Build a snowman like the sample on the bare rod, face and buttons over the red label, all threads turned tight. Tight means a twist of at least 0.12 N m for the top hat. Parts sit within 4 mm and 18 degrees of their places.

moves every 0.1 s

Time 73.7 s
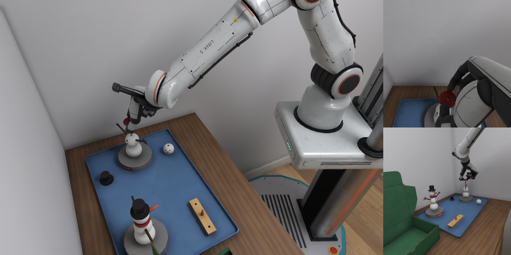C543 R447655428456590496491500600020t524537655i524594656m509563593r486560583l469558575e564541424

R500506502t501505498i501495498m500501498r500501498l500501499
R501506501t500503499i500497499
R501503500m499500500r500500499l501500500
Rm500499502r500499501
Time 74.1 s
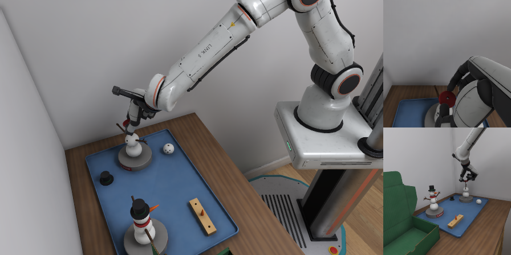C543 R446657428455589496491500600021t524537655i524594657m509563591r486560581l469559574e562542423

Rl501499501
hold
R501500501
R501508501501500500500
R501517501
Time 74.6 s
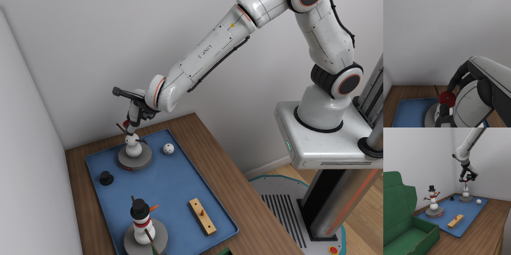C543 R446659428455589497491499600020t524536655i524594657m509562593r486559583l469558575e562543423

R501525501r500500501
R501527501501500500500
R501521501
R501512500i500498499
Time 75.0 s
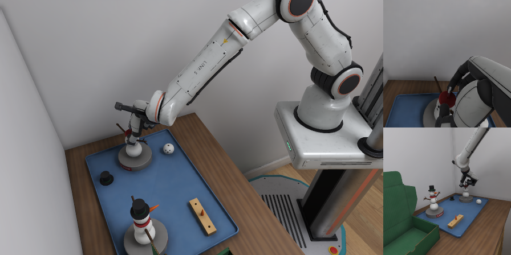C543 R446670428456590498491498600020t524536655i524594657m509562593r486559583l469558575e557548421

R502504501t500501500i500499500
R502501501t500499500i500501500
Rt500498500
Rt500497500i500503500
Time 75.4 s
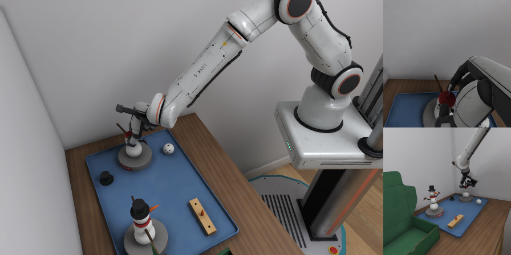C543 R446671428456590498491498600021t524536655i524595657m509562593r486559583l469558575e556548421

Rt499497500
Rt499495503i499507501m500500502r500499501l500499501
Rt499497501m500499507r500499503l501498504
Rm500500508r500500505l501497504
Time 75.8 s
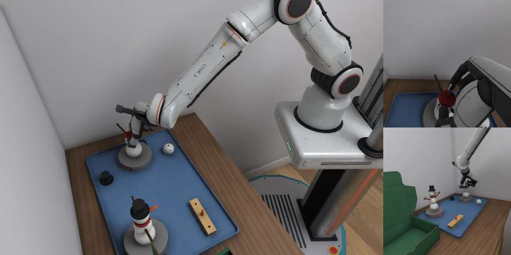C543 R446671428456590498491498600029t523531657i523601657m509562596r486559585l469557577e556548421

Ri500501500m500500508r500500505l501498504
Rr499501505l500500502
Rm500500503r500500503l501500503
Rr500500503
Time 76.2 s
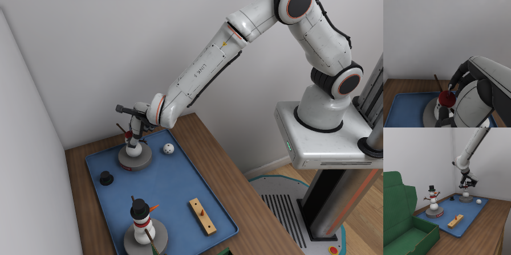C543 R446671428456590498491498600030t523531656i523602657m509562604r486559591l470555582e556548421

Rr500499502l501500503
Rm499500501
Rr500499501
Rm500500501r500499501l500501501
R501498501
R504493502
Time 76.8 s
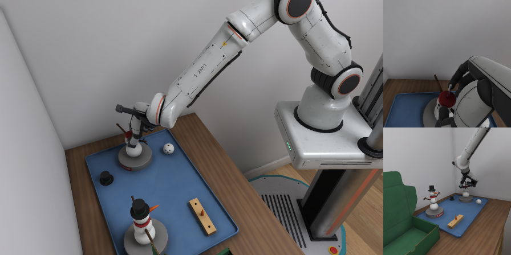C543 R447671428456590498491498600030t523531656i523602657m509562606r486557594l470556585e556548421

R508486503
R512477505
R514472506
R512475506
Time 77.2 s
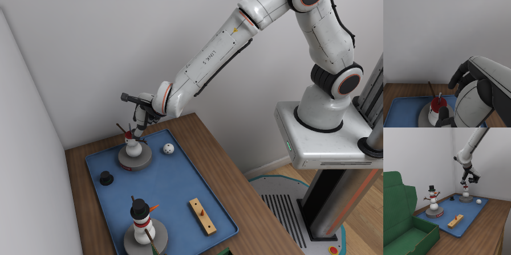C543 R451662430455589498491498600030t523531656i523602657m509562606r486557594l470556585e563542423

R509482504
R505491502
hold
hold
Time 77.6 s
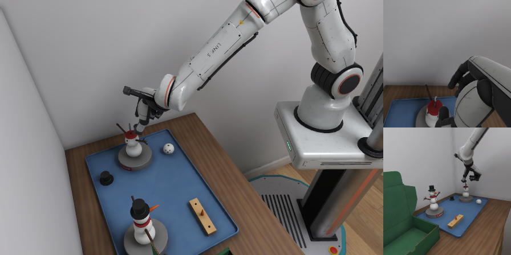C543 R453658431456590498491498600030t523531656i523602657m509562606r486557594l470556585e566539424

hold
hold
R501499501t501497505i499505507
Rt501485516i497519517
Rt501469520i498535519
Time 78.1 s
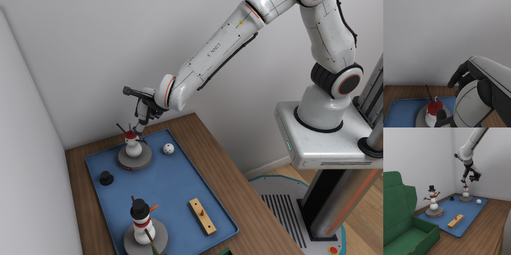C543 R453658431456590498491498600047t524521668i521616672m509562606r486557594l470556585e566539424

Rt503460513i500534511
Rt499472504i501524501
Rt497487499i501510498
Rt496495499
hold
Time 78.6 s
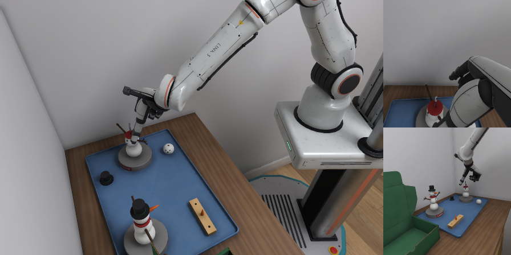C543 R453658431456590498491498600098t522485675i522646677m509562606r486557594l470556585e566539424

hold
R507502496499500502500t500510501i500494501
R514507492499500504500t500513501i500489501
R523512490499499507500t500514501i500489500
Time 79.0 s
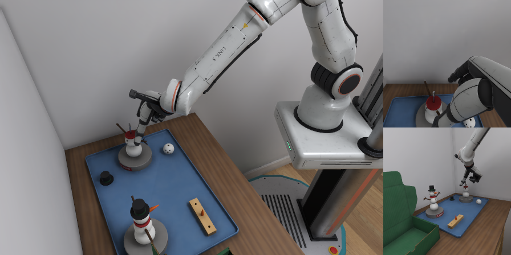C543 R457660428452588497491498600084t521494676i522636679m509562606r486557594l470556585e567539424

R529516491499499509500i500493499
R532519496499499509500i500492499
R532521502498499509500t500502498i500488500
R531522508498499509500t500508500i500488500
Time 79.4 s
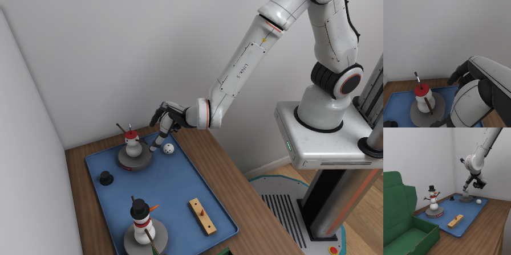C543 R469668427440580495489499599070t522502677i522623678m509562606r486557594l470556585e571537422

R531522512498499509500t500512500i500488500
R529521516498499509500t500512500i500488500
R528520518498500508500t500510500i500488500
R526519519499500507500t500510500i500495500
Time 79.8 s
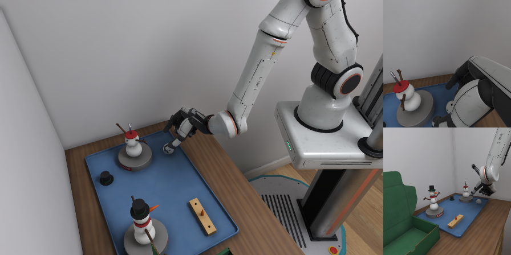C543 R481677434430571492488500599048t522516677i522608678m509562606r486557594l470556585e569539421

R523518518499500507500t500510500i500495500
R518514514499500506500t500510500
R513509509499500504500t500500499i500496500m500500499
R507504505t500503499i500492499m500500497r500500498l500500498
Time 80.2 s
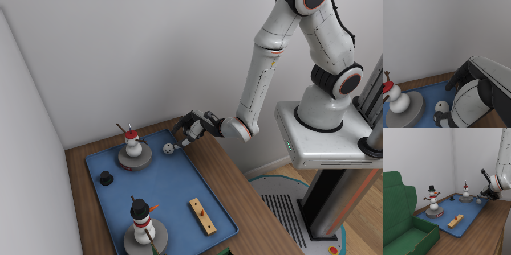C543 R488682439425566490487500599038t522524676i522605678m509562605r486557594l470556585e563543420

Rt500503500i500499500m499500500r500500501l501500500
Ri500498499r500499500
Rt500501500i500503500m500500502r500500501l500500501
R500500500t499501500i499502500
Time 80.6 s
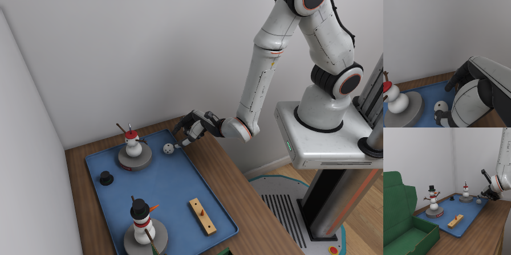C543 R488682439425566491487500599034t522527676i522603677m509562605r486557594l470556585e562543420

R498505500
R495511500t500501500
R491518500
R490522500
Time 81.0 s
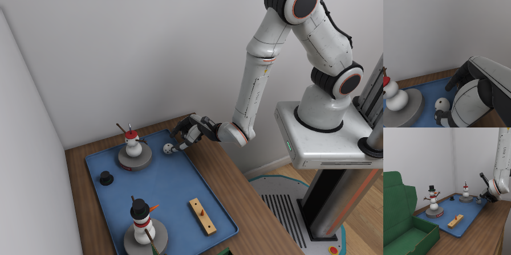C543 R485687439425566491487500599034t521528676i521604678m509562606r486557594l469556585e558548418

R491519500
R494513499t500502500i500498500
R496509500t500505500i500496500
R497508500
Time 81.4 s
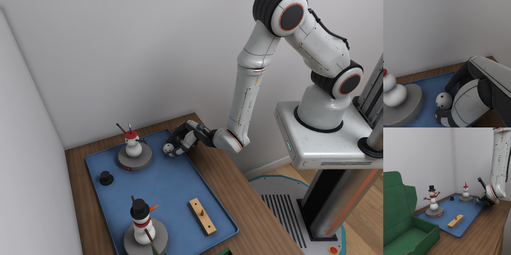C543 R481695438425566491488500599029t521531676i521602678m509562605r486557594l469556585e552554417

Rt500504500i500496500
Rt500503500i500496500
R501499501t500503500i500496500
Rt500503500i500496500
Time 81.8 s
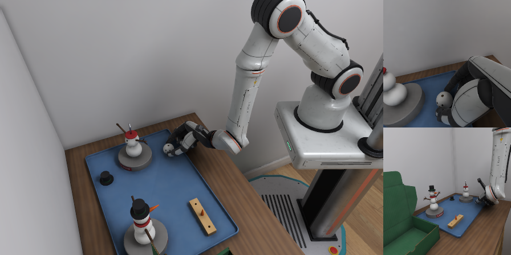C543 R481695438425566491488500599024t521535676i522598678m509562605r486557594l469556585e551555417

Rt500503500i500496500
Rt500499500i499500500
Rt500504499i500495499m500500499r500500499l501500499
Rt500510498i501490498m500499495r500500496l501501496
R501498501t501515497i502486497
R501490501m500500495r500500496l501501496
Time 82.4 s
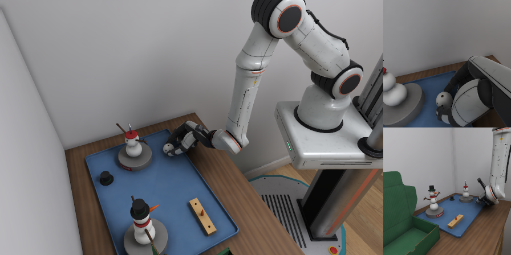C543 R481695438425566491488500599020t521537676i522595678m509561601r486557590l470557581e551555417

R500480500t501515497i501486497m500500495r500500496l501501497
R496470498500503500500r500500496l501501497
R490463496500507500500m500500496r500501496l500501497
R483456494500512500500m500500496r500501496l500500497
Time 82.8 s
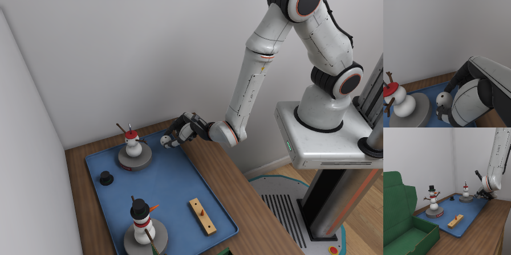C543 R478681437425566496495500600020t521537676i521595678m509561595r486558585l470558577e559546418

R476451491500515501500m500500496r500501496l500501497
R473447489500517500500m500500496r500501496l500501497
R472445489500519500500
R472446489500519500500m500502498r499502498l500501498
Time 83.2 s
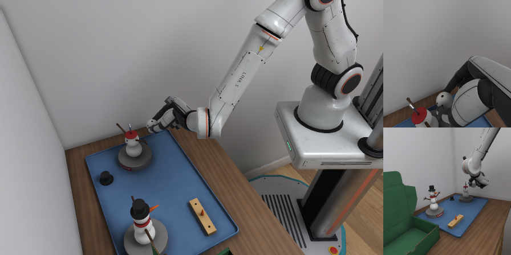C543 R467658434427566516521500598020t521537676i521595678m509561591r486558581l469559574e568540418

R475452490500516500500
R481464493500512500500
R488478497501508501500m500501499r500502499
R494489499501504501500
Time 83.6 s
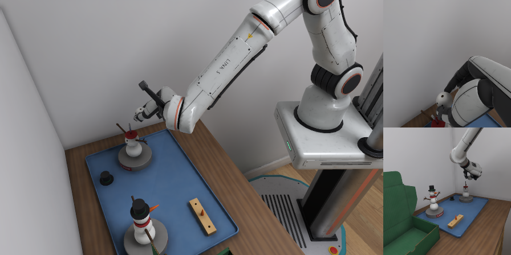C543 R459645431431566528537499593021t521537676i521595678m509564590r486561580l469560573e567541416

hold
hold
hold
R493500498500499501500
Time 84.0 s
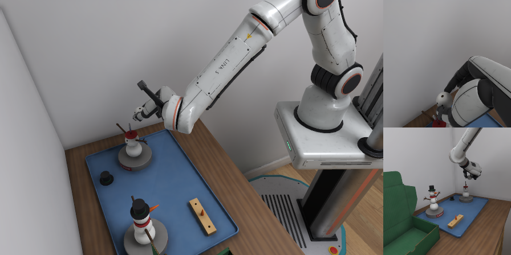C543 R459645431430566528537499593021t521537676i521595678m509564589r486561580l469560572e567541416

R484501495
R479502493499500501500
R479503493499500502500
R486504495
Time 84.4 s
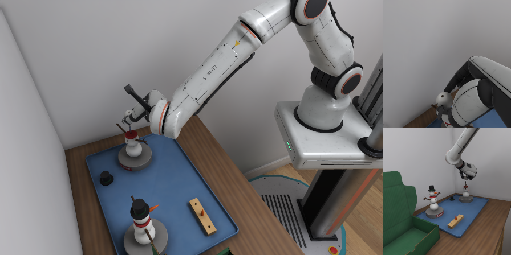C543 R450646428429565528537500593021t521537676i521595678m509564589r486561580l469560572e561546414

R495506498500499501500
R499506500
R501506501
hold
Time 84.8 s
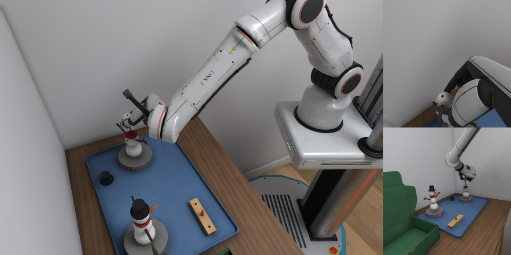C543 R449649427429565527536501593021t521537676i521595678m509564589r486561580l469560572e559548413

hold
R501499501
hold
R501501501
R501507501
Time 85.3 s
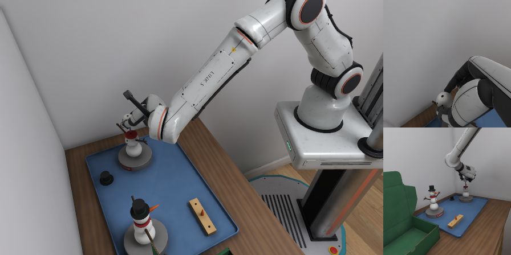C543 R449650427429565527536501593021t521537676i521595678m509564589r486561580l469560572e559549413

R501514501
R501519501
R501521501
R501517501
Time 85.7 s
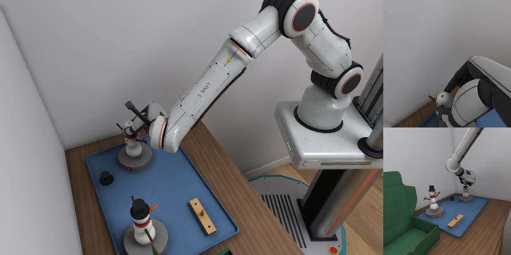C543 R449659427429565527536500593021t521537676i521595678m509564589r486561580l469560572e556553411

R501511501t500511498i502489498
Rt500504499i501496499
Rt500499500i500501500
hold
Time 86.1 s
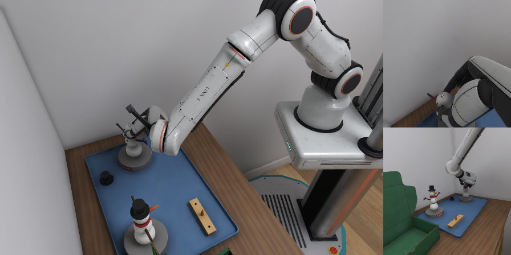C543 R449661427429565527536501593023t521536676i521597678m509564589r486561580l469560572e555554411

Rt501498500i500502500
Rt500498500i500502500
Rt500494500i500506500m500499502r500499502l500499502
Rt500494500i500506500m500499508r500500505l500500504
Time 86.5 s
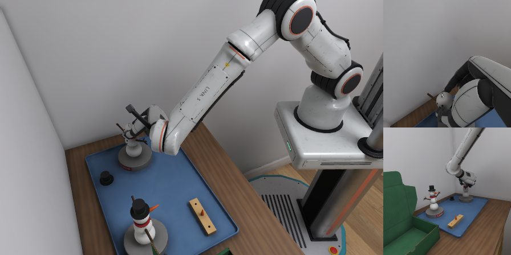C543 R449661427429565527536501593029t521532676i521601678m509563590r486560581l469559574e555554411

Rm500497510r500499506l501497507
Rm500498510r500495506l502496506
Rm499500508r500496506l501497506
Rr500499506l500499505
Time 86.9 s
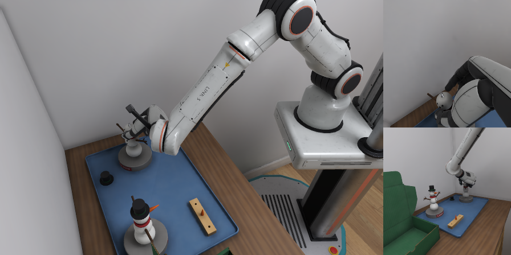C543 R449661427429565527536501593033t521529676i521604678m509561603r486556589l470555582e555554411

Rm500501503r500501505l500500503
Rr500500503l501500502
hold
R502499501m500500501
R507494499r500500501
